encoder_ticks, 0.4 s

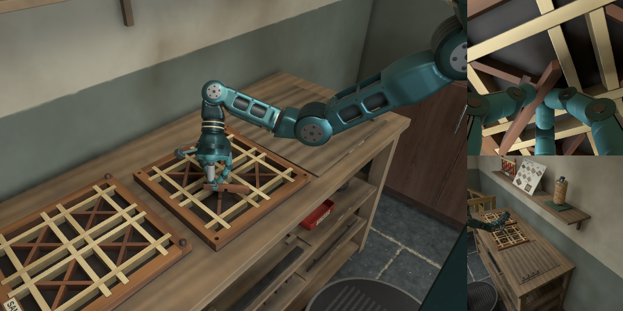R joints -27 43 63 43 -110 95, 491 294 75, -4 -1 -100, 60 -80 -2, 7, tips 0 -19 153, 7 4 153, -7 4 153. Torso joints 655. Base. Camera -98 803 745, 57 -56 -60, -70 -71 0
1737,2539,2769,2539,797,3133,7,0,-19,153,7,4,153,-7,4,153,655,0,0,2048

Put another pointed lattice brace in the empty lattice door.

1711,2590,2642,2525,822,3038,0,0,-12,150,2,1,150,-2,0,150,655,0,0,2048
